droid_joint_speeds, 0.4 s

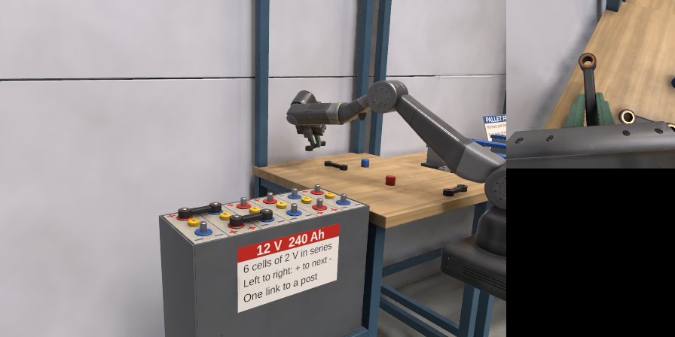R joints -16 66 29 -37 79 85, 840 27 931, 27 -54 -80, -90 -44 0, 17. Torso joints 353. Base. Camera -478 1168 1236, 82 -52 -23, -53 -85 0

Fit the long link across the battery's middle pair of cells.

[-0.27, -0.52, 0.86, -0.05, -0.42, 0.00, 1.00, 0.000, 0.000, 0.000, 0.000]
